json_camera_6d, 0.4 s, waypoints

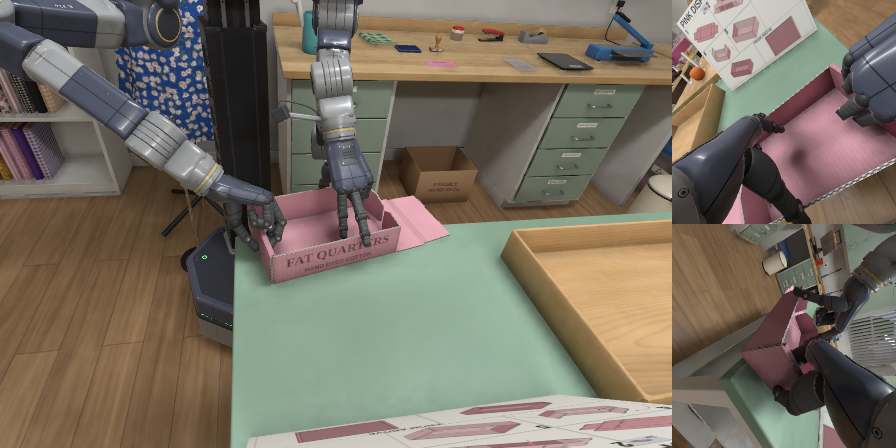R -133 34 696, 20 94 26, 90 -28 32, 9, tips 17 35 123, 24 59 124, 7 60 124, -10 41 57, -22 40 55. L 0 -24 746, -11 71 69, -39 -67 63, 96, tips 14 29 115, 24 -106 124, 2 -150 106, -10 -40 66, -22 -39 59. Base. Camera 1310, 8 -77 -64
{"right": {"position": [-0.133, 0.034, 0.696], "rotation": [-0.376, -0.169, 0.911, 0.904, -0.282, 0.321], "gripper": 0.009, "thumb": [0.017, 0.035, 0.123], "index": [0.024, 0.059, 0.124], "middle": [0.007, 0.060, 0.124], "ring": [-0.010, 0.041, 0.057], "little": [-0.022, 0.040, 0.055]}, "left": {"position": [0.000, -0.024, 0.746], "rotation": [-0.915, 0.199, -0.352, -0.388, -0.675, 0.628], "gripper": 0.096, "thumb": [0.014, 0.029, 0.115], "index": [0.024, -0.106, 0.124], "middle": [0.002, -0.150, 0.106], "ring": [-0.010, -0.040, 0.066], "little": [-0.022, -0.039, 0.059]}, "base": [0.000, 0.000, 0.000]}

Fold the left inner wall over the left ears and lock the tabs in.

{"right": {"position": [-0.137, 0.048, 0.709], "rotation": [-0.388, -0.192, 0.902, 0.903, -0.278, 0.329], "gripper": 0.028, "thumb": [0.015, 0.025, 0.125], "index": [0.023, 0.068, 0.125], "middle": [0.006, 0.068, 0.125], "ring": [-0.010, 0.040, 0.070], "little": [-0.021, 0.039, 0.058]}, "left": {"position": [-0.001, -0.022, 0.748], "rotation": [-0.915, 0.199, -0.351, -0.386, -0.685, 0.618], "gripper": 0.096, "thumb": [0.014, 0.028, 0.116], "index": [0.024, -0.106, 0.124], "middle": [0.003, -0.146, 0.111], "ring": [-0.010, -0.040, 0.067], "little": [-0.021, -0.039, 0.059]}, "base": [0.000, 0.000, 0.000]}
